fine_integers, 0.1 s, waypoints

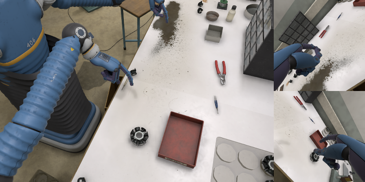R 596 -101 206, 7 -14 -99, 99 13 5, 0, tips 26 65 140, 24 121 139, 6 27 71, -8 20 69. L 622 408 190, 0 0 -100, -100 0 0, 0, tips 35 -90 107, 30 -118 142, 5 -31 68, -8 -28 61. Camera 866 -547 858, -20 55 -81, 94 33 -1
59576,-10058,20589,19754,22522,-851,0,2587,6459,13965,2397,12051,13930,584,2670,7084,-788,2047,6876,62227,40799,19020,22198,-22185,-19,0,3486,-9013,10653,2991,-11812,14164,516,-3091,6752,-846,-2831,6145

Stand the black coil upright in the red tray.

57728,-3975,17976,17207,22623,-1673,0,2641,6731,13824,2405,12069,13924,584,2870,6884,-788,2313,6604,62210,40800,19052,22207,-22193,-3,0,3481,-9015,10742,2996,-11790,14171,513,-2995,6764,-841,-2815,6125
